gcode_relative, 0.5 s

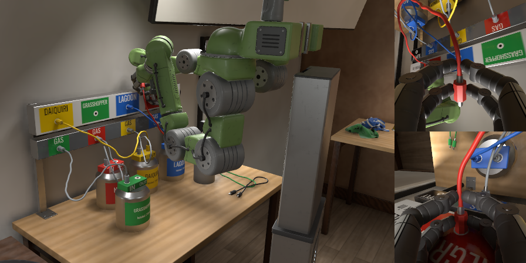R 664 -471 390, -15 -48 -86, 19 85 -50, 2, tips 18 -9 148, 18 9 147, -18 14 146, -18 -12 146. L 514 -96 524, 59 -52 -62, 70 71 8, 3, tips 18 7 147, 18 -12 148, -18 -14 146, -18 14 146. Base. Camera -244 1055 767, 40 -87 -28, -90 -43 4

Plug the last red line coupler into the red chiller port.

T1 G91 G1 X2.2 Y-1.4 Z-4.4 A0.2 B0.0 C0.0 S0.0
T1 M100 (thumb) 0.0 -15.7 16.6
T1 M100 (index) 0.0 19.6 26.6
T1 M100 (middle) 0.0 21.1 23.6
T1 M100 (ring) 0.0 -21.0 23.9
T2 G91 G1 X1.8 Y-0.7 Z-0.7 A0.0 B0.0 C0.0 S0.0
M100 (base) 0.4 -0.2 0.0
